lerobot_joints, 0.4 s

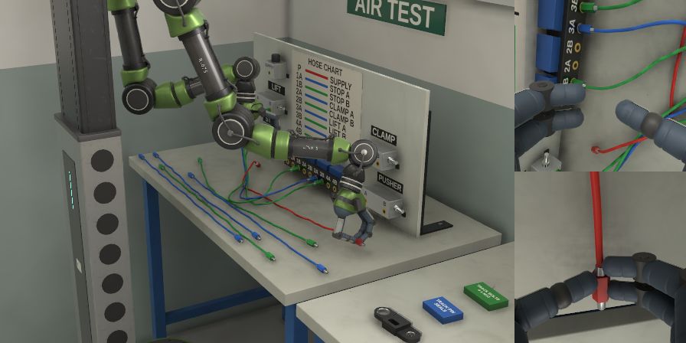R joints 35 14 71 -26 -105 -37, 432 -525 884, 15 -15 -98, 99 7 15, 4, tips 0 -11 128, 12 10 130, -12 12 131. L joints -33 0 111 14 -113 37, 448 -19 1022, 51 -15 -85, -86 -8 -51, 24, tips 0 21 129, 12 -20 130, -12 -20 131. Torso joints 791. Base. Camera -659 -2025 1776, 44 83 -35, 88 -47 -1
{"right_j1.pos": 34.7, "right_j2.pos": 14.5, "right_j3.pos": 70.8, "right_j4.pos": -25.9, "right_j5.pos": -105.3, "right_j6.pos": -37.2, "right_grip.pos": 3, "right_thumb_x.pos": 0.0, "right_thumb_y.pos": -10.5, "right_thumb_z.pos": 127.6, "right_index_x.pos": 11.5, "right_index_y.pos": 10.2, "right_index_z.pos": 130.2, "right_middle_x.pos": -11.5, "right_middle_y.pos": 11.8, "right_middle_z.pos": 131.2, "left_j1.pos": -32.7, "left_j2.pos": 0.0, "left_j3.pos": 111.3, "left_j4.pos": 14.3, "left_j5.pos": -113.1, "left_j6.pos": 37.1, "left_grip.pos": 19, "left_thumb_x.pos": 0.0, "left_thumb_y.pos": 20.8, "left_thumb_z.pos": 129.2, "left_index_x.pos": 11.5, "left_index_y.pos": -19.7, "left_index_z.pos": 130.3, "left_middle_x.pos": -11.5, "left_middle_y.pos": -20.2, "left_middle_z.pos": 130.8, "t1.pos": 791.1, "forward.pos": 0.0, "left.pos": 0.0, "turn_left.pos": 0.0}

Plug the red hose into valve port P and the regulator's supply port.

{"right_j1.pos": 40.3, "right_j2.pos": 21.6, "right_j3.pos": 62.1, "right_j4.pos": -29.2, "right_j5.pos": -100.9, "right_j6.pos": -39.2, "right_grip.pos": 0, "right_thumb_x.pos": 0.0, "right_thumb_y.pos": -0.5, "right_thumb_z.pos": 121.6, "right_index_x.pos": 11.5, "right_index_y.pos": 1.2, "right_index_z.pos": 125.2, "right_middle_x.pos": -11.5, "right_middle_y.pos": 0.8, "right_middle_z.pos": 125.2, "left_j1.pos": -32.7, "left_j2.pos": 0.0, "left_j3.pos": 111.3, "left_j4.pos": 14.2, "left_j5.pos": -113.1, "left_j6.pos": 37.1, "left_grip.pos": 19, "left_thumb_x.pos": 0.0, "left_thumb_y.pos": 21.0, "left_thumb_z.pos": 129.3, "left_index_x.pos": 11.5, "left_index_y.pos": -19.1, "left_index_z.pos": 129.9, "left_middle_x.pos": -11.5, "left_middle_y.pos": -20.1, "left_middle_z.pos": 130.9, "t1.pos": 791.1, "forward.pos": -0.1, "left.pos": 0.0, "turn_left.pos": 0.0}
